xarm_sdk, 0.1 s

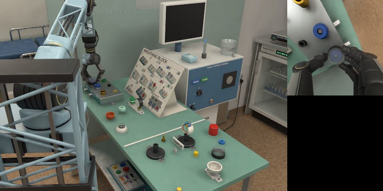R 895 -44 85, 1 0 -100, 10 99 0, 48, tips 0 -33 175, 30 26 176, 0 38 178, -30 24 176. Base. Camera -779 -287 790, 89 -4 -45, -5 -100 0
arm.set_servo_cartesian([894.9, -43.7, 85.1, -180.0, 0.3, 174.1])
arm.set_gripper_position(266)
arm.move_thumb(0.0, -33.5, 175.0)
arm.move_index(30.3, 26.3, 176.5)
arm.move_middle(0.0, 37.5, 178.3)
arm.move_ring(-30.3, 23.9, 176.0)
base.move(0.0, 0.0, 0.0)

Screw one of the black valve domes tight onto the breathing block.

arm.set_servo_cartesian([893.0, -40.7, 84.9, -180.0, 0.3, 149.1])
arm.set_gripper_position(183)
arm.move_thumb(0.0, -18.8, 171.0)
arm.move_index(30.3, 24.6, 176.1)
arm.move_middle(0.0, 23.1, 175.8)
arm.move_ring(-30.3, 23.8, 176.1)
base.move(0.2, 0.0, 0.0)
